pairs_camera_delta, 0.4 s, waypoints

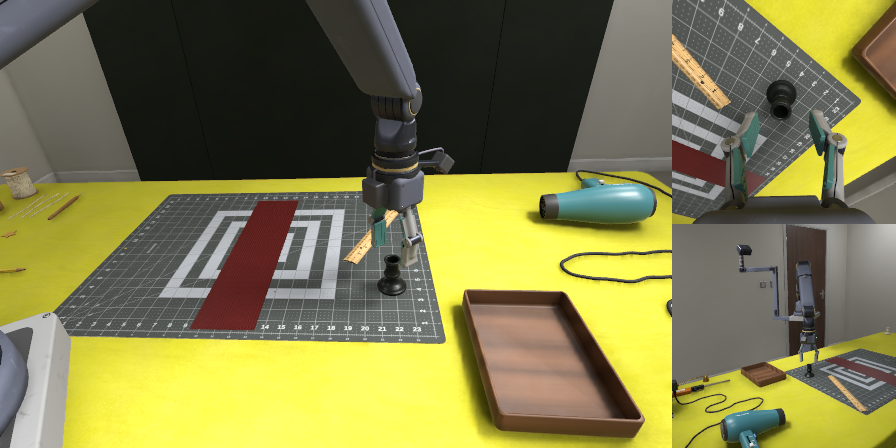R 90 38 599, 6 86 51, 55 40 -73, 58. Camera 1192, -6 -86 -51

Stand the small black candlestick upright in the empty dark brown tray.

position x=+3 y=+40 z=+29
